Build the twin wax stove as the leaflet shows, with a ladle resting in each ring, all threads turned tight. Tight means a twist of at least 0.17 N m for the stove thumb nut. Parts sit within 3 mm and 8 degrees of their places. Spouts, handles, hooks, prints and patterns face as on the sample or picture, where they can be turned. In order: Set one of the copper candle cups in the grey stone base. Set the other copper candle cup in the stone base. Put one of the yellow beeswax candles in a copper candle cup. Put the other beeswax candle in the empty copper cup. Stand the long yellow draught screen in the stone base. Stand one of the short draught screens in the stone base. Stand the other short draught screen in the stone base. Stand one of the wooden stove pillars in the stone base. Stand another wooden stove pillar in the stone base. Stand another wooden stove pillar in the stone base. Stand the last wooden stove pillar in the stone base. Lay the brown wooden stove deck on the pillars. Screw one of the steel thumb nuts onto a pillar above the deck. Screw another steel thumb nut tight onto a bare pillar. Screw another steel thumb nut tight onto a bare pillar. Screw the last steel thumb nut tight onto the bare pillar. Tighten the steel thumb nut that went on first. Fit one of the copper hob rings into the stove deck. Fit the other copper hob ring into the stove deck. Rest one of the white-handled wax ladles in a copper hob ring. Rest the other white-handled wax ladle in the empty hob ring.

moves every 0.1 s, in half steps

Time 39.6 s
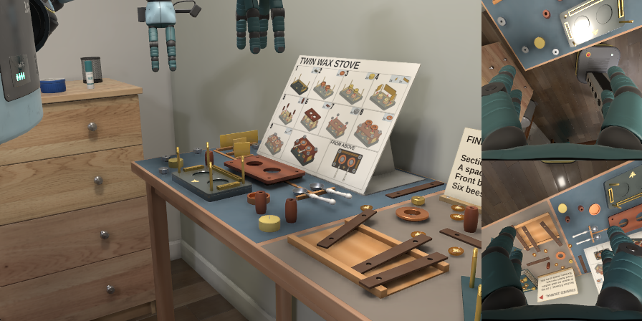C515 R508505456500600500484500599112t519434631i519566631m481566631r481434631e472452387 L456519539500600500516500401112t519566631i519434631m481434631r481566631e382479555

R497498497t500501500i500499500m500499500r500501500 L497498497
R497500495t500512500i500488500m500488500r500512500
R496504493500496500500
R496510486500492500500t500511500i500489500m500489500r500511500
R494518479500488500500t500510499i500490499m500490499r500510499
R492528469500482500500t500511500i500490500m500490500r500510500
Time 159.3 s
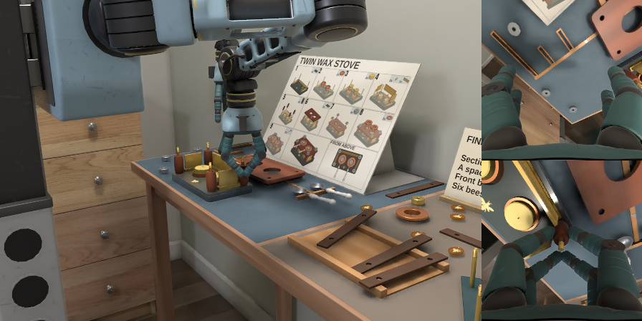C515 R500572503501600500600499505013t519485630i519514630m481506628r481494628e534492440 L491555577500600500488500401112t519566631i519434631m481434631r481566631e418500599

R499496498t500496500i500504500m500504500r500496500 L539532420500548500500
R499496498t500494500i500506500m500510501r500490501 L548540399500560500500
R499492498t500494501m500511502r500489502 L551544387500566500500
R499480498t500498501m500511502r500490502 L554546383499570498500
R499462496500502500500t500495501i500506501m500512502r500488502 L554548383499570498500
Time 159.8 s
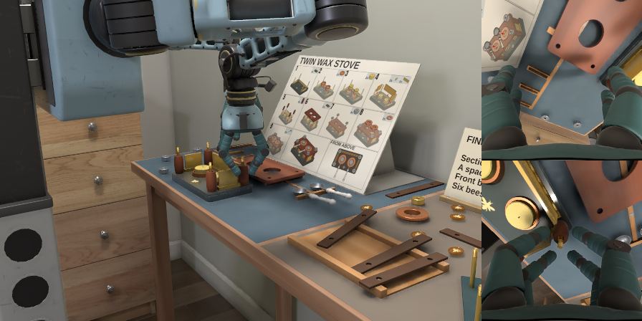C515 R500571503501600500600499505026t519478631i519521630m481515630r481485630e534491440 L500562560499600501453500412112t519566631i519434631m481434631r481566631e434504593

R509432487500506500500t500484500i500517501m500521501r500479501 L553546387499568498500
R522412474500514500500 L549542394499562498500
R549420450500528500500r500486500 L540534415499550498500
R572444427500540500500e494476390 L527524439499534498500
R589472413500550500500e486488375 L514512467499520498500
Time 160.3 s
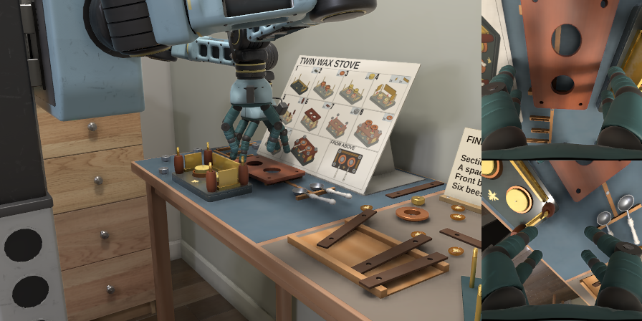C515 R507556497501600500600500492058t519462631i519537631m481537631r481463631e534485427 L510572537500600501418500443112t519566631i519434631m481434631r481566631e449509581

R596488407500554500500
R597496404498556501500
R599498404498556501500
R601500403498556501500
R601500403498556499500
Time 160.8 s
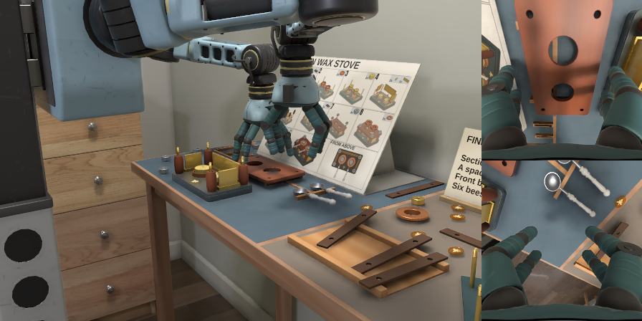C515 R527554478500600501589501454059t519462631i519538631m481537631r481463631e528487402 L511573535501600500416501446112t519566631i519434631m481434631r481566631e450509581

R595500405498556499500
R588500411498552499500
R571500430498542499500
R551502449498530499500
R528500472
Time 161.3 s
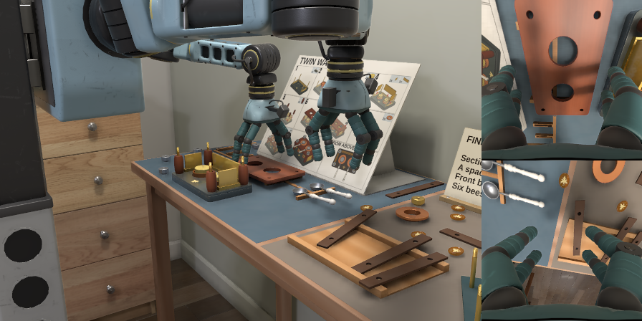C515 R545555461499600500569501428059t519462631i519538631m481537631r481463631e520490389 L511573535501600500416501446112t519566631i519434631m481434631r481566631e450509581

hold
R501498496499502498500
hold
hold
hold
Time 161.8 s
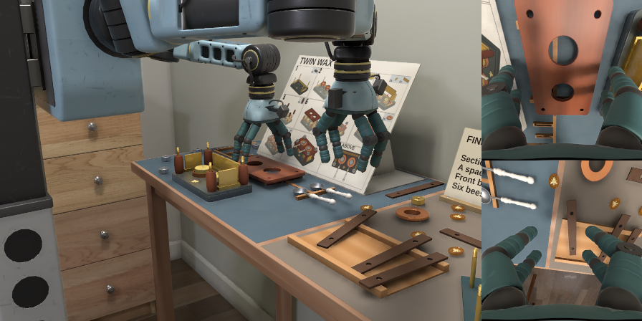C515 R546555459500600500567500425059t519462631i519538631m481537631r481463631e519491388 L511573535501600500416501446112t519566631i519434631m481434631r481566631e450509581

hold
hold
R497498503 L496500501
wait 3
L498516501
L498532501498498501500
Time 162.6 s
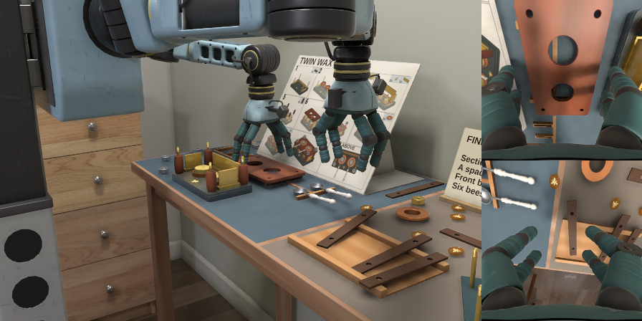C515 R546555459500600500567500425059t519462631i519538631m481537631r481463631e519491388 L511573535501600500416501446112t519566631i519434631m481434631r481566631e450509581

L498542501
L498538501
L498526499500500500500
hold
hold
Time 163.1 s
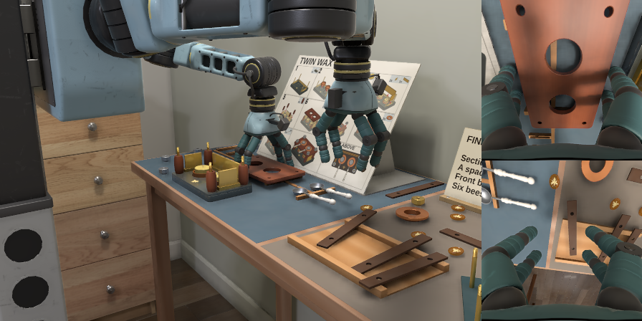C515 R546555459500600500567500425059t519462631i519538631m481537631r481463631e519491388 L511580535500600500416500445112t519566631i519434631m481434631r481566631e450512579

Lt500494500i500505500m500505500r500495500
hold
Lm500505500
Lt500499500i500501500m500501500r500499500
Lt500488503i500518504m500518504r500483504
Lt500476504i500536505m500537504r500465504
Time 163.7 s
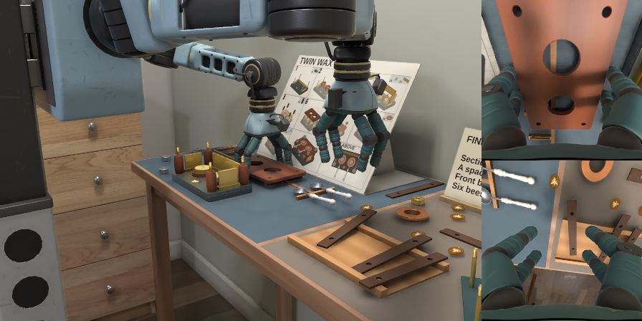C515 R546555459500600500567500425059t519462631i519538631m481537631r481463631e519491388 L511580535500600500416500445108t519561631i519437631m481437631r481562631e450512579

Lt500467503i500550501m500550501r500451501
hold
hold
L498482501
L498458501
L498420501
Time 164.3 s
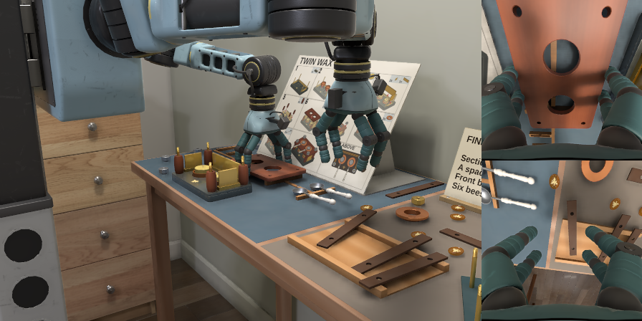C515 R546555459500600500567500425059t519462631i519538631m481537631r481463631e520491388 L511578535500600500416500445104t519560631i519439632m481439631r481560632e450511580

L496394501
L496398501500502500500
L496418501
L498452501
hold
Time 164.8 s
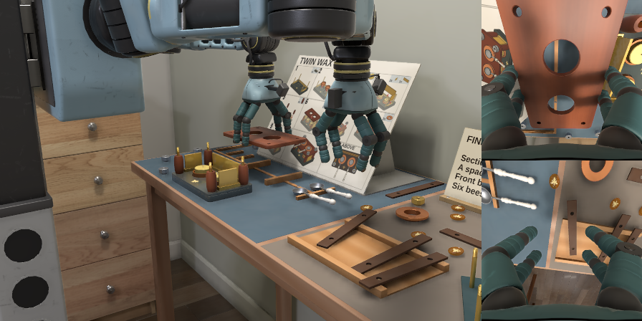C515 R546555459500600500567500425059t519462631i519538631m481537631r481463631e519491388 L511560535500600500416500446104t519559631i519439632m481439631r481560632e450504582

L498492501
L496498501500502500500
L496498501
hold
hold
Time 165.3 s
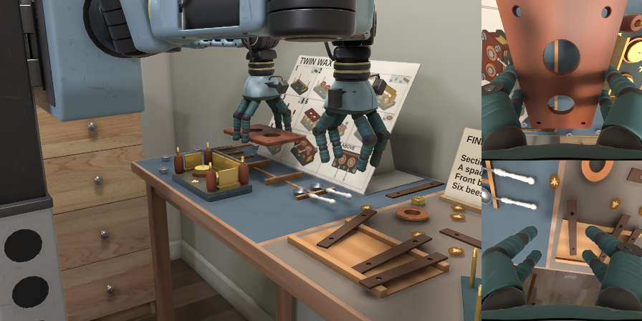C515 R546555459500600500567500425059t519462631i519538631m481537631r481463631e519491388 L511560535500600500415500447104t519559631i519439632m481439631r481560632e450503582

L486498495
L472498487
L445498471
L420498457
L401500447
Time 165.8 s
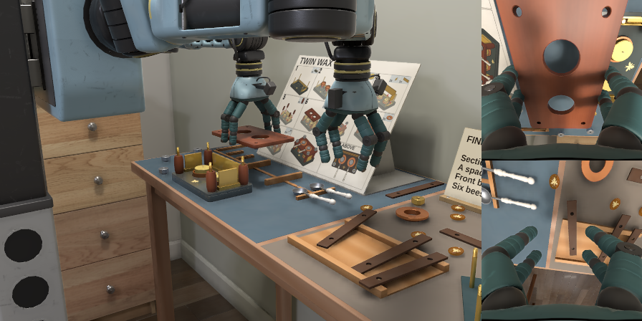C515 R546555459500600500567500425059t519462631i519538631m481537631r481463631e519491388 L502559530501600500415501447104t519559631i519439632m481439631r481560632e448504584

L392500443
L392500443499502502500
L399500446
L421508459
L447514472
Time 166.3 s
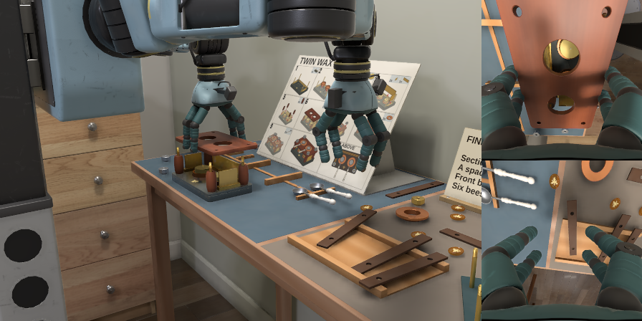C515 R546555459500600500567500425059t519462631i519538631m481537631r481463631e519491388 L484560520500600500415500447104t519559631i519439632m481439631r481560632e444506586

L472514487
L488508495501500502500
hold
hold
hold
L496502499
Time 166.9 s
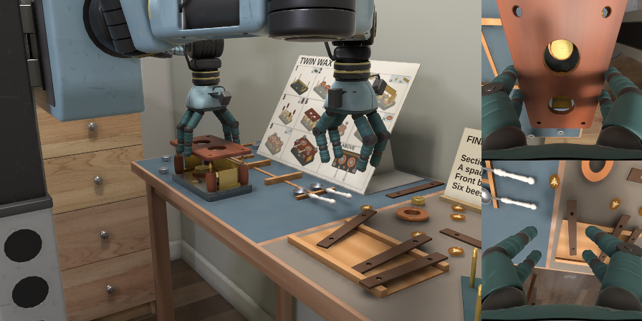C515 R546555459500600500567500425059t519462631i519538631m481537631r481463631e520491388 L481562519499600500415499447104t519559631i519439632m481439631r481560632e445507585

L496508499
L496512499499500498500
L498514501
L498514501
L498514501
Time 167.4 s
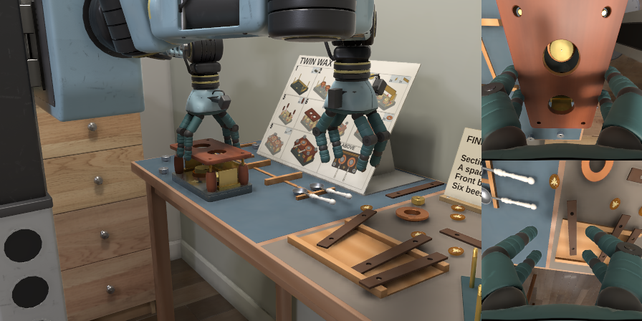C515 R546555459500600500567500425059t519462631i519538631m481537631r481463631e520491388 L481564518500600500415500447104t519559631i519439632m481439631r481560632e444508585

L496510501
hold
hold
hold
L498502501
L498508501
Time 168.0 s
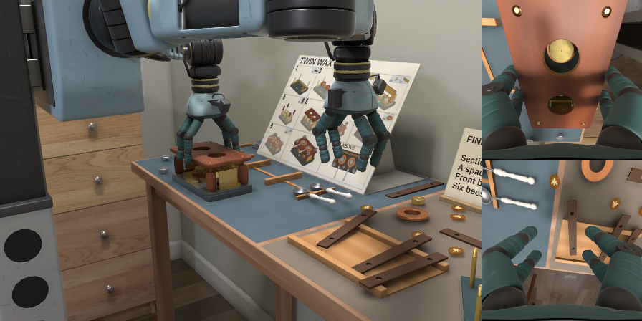C515 R546555459500600500567500425059t519462631i519538631m481537631r481463631e520491388 L481566518500600500415500447104t519559631i519439632m481439631r481560632e444509585

L498512501498500499500
L498514501
hold
hold
hold
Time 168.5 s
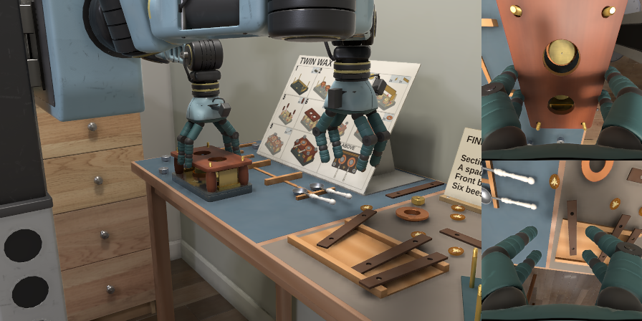C515 R546555459500600500567500425059t519462631i519538631m481537631r481463631e520491388 L481568518500600499415500447105t519560631i519439632m481439631r481560632e443510586

hold
L496500499t500484503i500525504m500525504r500477504
Lt500501500i500501500m500501500r500501500
Lt500502500i500498500m500498500r500502500
Lt500504500i500497500m500496500r500503500
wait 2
Lt500501500
Lt500501500r500501500
L499492502t500501500i500499500
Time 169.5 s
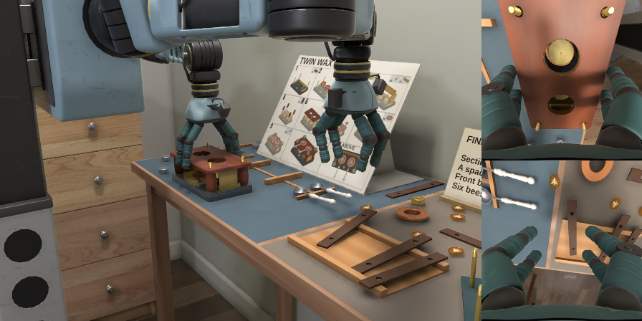C515 R546555459500600500567500425059t519462631i519538631m481537631r481463631e520491388 L481568518500600499415500447112t519565631i519435631m481434631r481564632e443510586

L498476501t500501500r500501500
L500458508502490499500
L506442521502474501500r500501500
L514442540502454501500
L520452555503438503500
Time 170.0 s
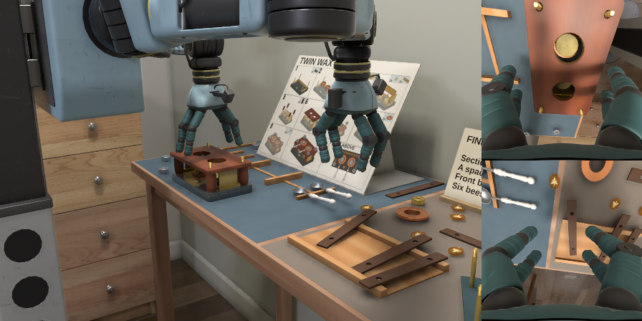C515 R546555459500600500567500425059t519462631i519538631m481537631r481463631e520491388 L482560521500600500422500438112t519566631i519434631m481434631r481566632e443506587

L523464564503426503500t500488500i500512500m500512500r500488500
L525472570503420505500
L526472570503420505500t500489499
L526474570503420505500t500489500i500509499m500510499r500491499
L526472570503420505500t500488500i500510499m500510499r500491499
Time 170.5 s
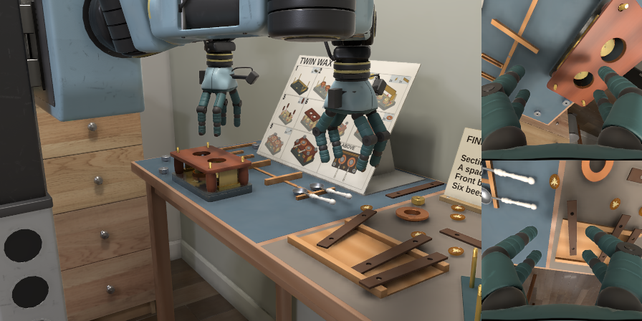C515 R546555460500600500567500425059t519462631i519538631m481537631r481463631e519491388 L487554533497600501461499408092t519554631i519445632m481446631r481555632e438503591

L525474570501418504500t500487500i500511499m500511499r500490499
L525472572501418504500t500488500i500511500m500512500r500490500e482482511
L525474572501420504500t500488500i500512500m500513500r500489500e482484511
L527472572502420506500t500488500i500512500m500513500r500488500e489484507
L526474570499420504500t500488500i500512500m500512500r500488500e487486507
